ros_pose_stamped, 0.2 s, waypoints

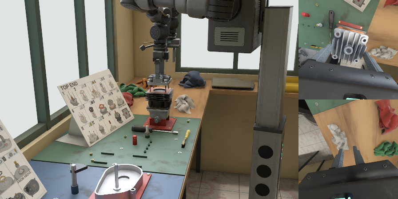R 490 -310 1090, 0 0 -100, 98 18 0, 30. L 424 -11 1069, 0 1 -100, 21 -98 -1, 99. Base. Camera -261 1545 1435, 41 -87 -28, -90 -43 -1
right_pose: {position: {x: 0.4896, y: -0.3100, z: 1.0895}, orientation: {x: 0.642, y: 0.767, z: 0.000, w: 0.002}}
right_gripper: {position: 0.0300}
left_pose: {position: {x: 0.4243, y: -0.0105, z: 1.0690}, orientation: {x: -0.994, y: -0.108, z: -0.002, w: 0.003}}
left_gripper: {position: 0.0988}
base: {forward: 0.0000, left: 0.0000, turn_left: 0.000}

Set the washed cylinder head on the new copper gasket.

right_pose: {position: {x: 0.4893, y: -0.3095, z: 1.0898}, orientation: {x: 0.643, y: 0.766, z: 0.000, w: 0.001}}
left_pose: {position: {x: 0.4240, y: -0.0098, z: 1.0669}, orientation: {x: -0.994, y: -0.108, z: -0.002, w: 0.003}}
left_gripper: {position: 0.0948}
